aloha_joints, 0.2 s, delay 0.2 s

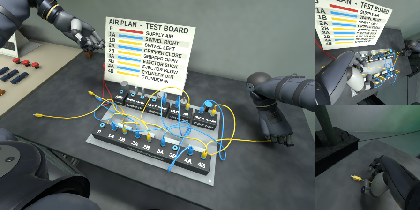R joints 95 11 -126 62 -80 107 28, 568 -241 31, 23 -44 -87, -89 -46 0, 13, tips 17 27 106, 18 67 107, 6 43 74, -10 41 66, -21 39 60. L joints 64 82 -42 83 -53 94 -137, 444 402 276, -35 -83 -44, -81 3 58, 13, tips 17 -27 107, 17 -67 107, 7 -43 74, -10 -40 66, -21 -39 60. Torso joints 676. Base. Head 26 49. Camera 120 34 523, 59 29 -75, 44 -90 0
[1.119, 1.426, -0.735, 1.457, -0.931, 1.643, -2.399, 0.14, 0.017, -0.027, 0.107, 0.017, -0.067, 0.107, 0.007, -0.043, 0.074, -0.010, -0.040, 0.066, -0.021, -0.039, 0.060, 1.657, 0.196, -2.203, 1.083, -1.396, 1.859, 0.481, 0.13, 0.017, 0.027, 0.106, 0.018, 0.067, 0.107, 0.006, 0.043, 0.074, -0.010, 0.041, 0.066, -0.021, 0.039, 0.060, 0.676, 0.000, 0.000, 0.000, 0.452, 0.852]

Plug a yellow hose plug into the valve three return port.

[1.119, 1.426, -0.735, 1.456, -0.931, 1.643, -2.400, 0.14, 0.017, -0.027, 0.107, 0.018, -0.067, 0.107, 0.007, -0.044, 0.073, -0.010, -0.040, 0.066, -0.021, -0.039, 0.060, 1.603, 0.197, -2.232, 0.992, -1.444, 1.814, 0.407, 0.14, 0.017, 0.027, 0.106, 0.018, 0.067, 0.107, 0.006, 0.043, 0.074, -0.010, 0.041, 0.066, -0.021, 0.039, 0.060, 0.676, 0.000, 0.000, 0.000, 0.451, 0.852]
